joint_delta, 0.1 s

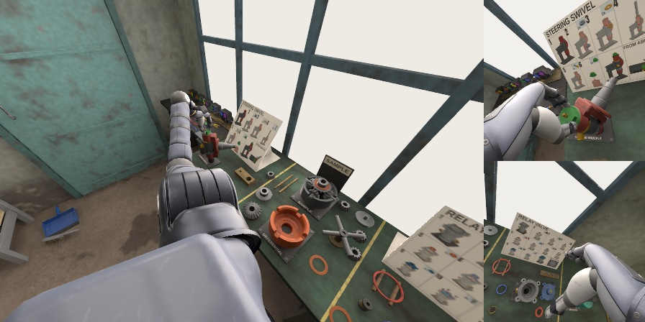R joints 106 47 -72 115 78 -98 65, 500 -166 473, 0 0 -100, 100 0 0, 96, tips 15 -12 123, 21 106 124, 4 106 125, -13 107 122, -28 104 102. L joints -13 53 84 68 41 -86 -30, 181 833 233, 0 0 -100, -75 -66 0, 26, tips 20 -26 124, 24 -67 125, 5 -67 125, -10 -43 56, -22 -42 51. Torso joints 731. Base. Head 68 43. Camera 81 77 695, 28 68 -68, 93 -38 0

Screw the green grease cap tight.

R500499499499500500500500 L494520508456541489419485t496458480i497523491m500519490r500501500l500500500 B500500500
